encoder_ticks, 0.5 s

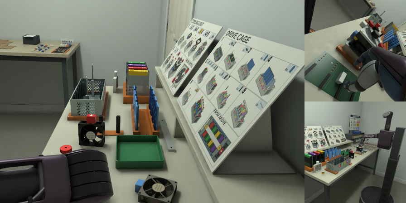R joints 65 60 -75 84 116 -74 -83, 459 -251 70, 0 0 -100, -13 99 0, 30, tips 13 10 105, 13 68 105, 5 37 63, -8 34 55, -18 33 50. Torso joints 649. Base. Camera 528 -609 458, 12 92 -37, 99 -10 6
2789,2733,1192,2999,3364,1205,1107,30,13,10,105,13,68,105,5,37,63,-8,34,55,-18,33,50,649,0,0,2048

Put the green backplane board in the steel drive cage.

2750,2721,1191,2972,3356,1231,1072,30,13,9,105,13,68,105,5,37,63,-8,33,55,-18,33,50,649,0,0,2048
